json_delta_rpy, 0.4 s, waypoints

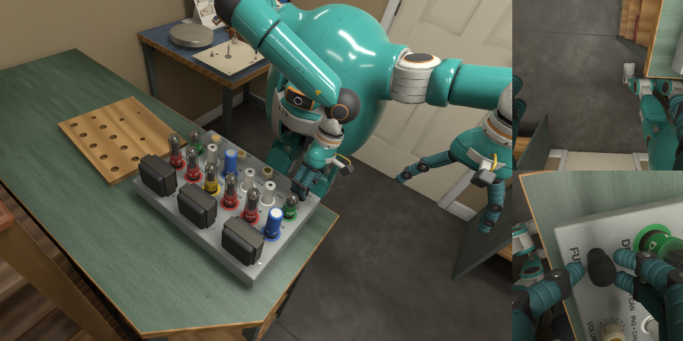R 336 158 93, 16 -1 -99, 98 -13 16, 25, tips 0 -21 145, 12 22 147, -12 21 147. L 342 401 273, 0 0 -100, 0 -100 0, 126, tips 0 75 145, 12 -74 147, -12 -74 147. Base. Camera 824 298 650, -59 -35 -73, -61 79 11

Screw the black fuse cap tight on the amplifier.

{"right": {"position": {"x": 0.7, "y": -3.2, "z": 0.5}, "rotation": {"roll": -6.7, "pitch": 3.5, "yaw": 49.1}, "thumb": {"thumb_x": 0.0, "thumb_y": -0.6, "thumb_z": 0.0}, "index": {"index_x": 0.0, "index_y": -0.4, "index_z": -0.4}, "middle": {"middle_x": 0.0, "middle_y": -0.2, "middle_z": -0.9}}, "left": {"position": {"x": 0.3, "y": -0.1, "z": -0.2}}, "base": {"forward": 0.1, "left": 0.0, "turn_left": 0.0}}
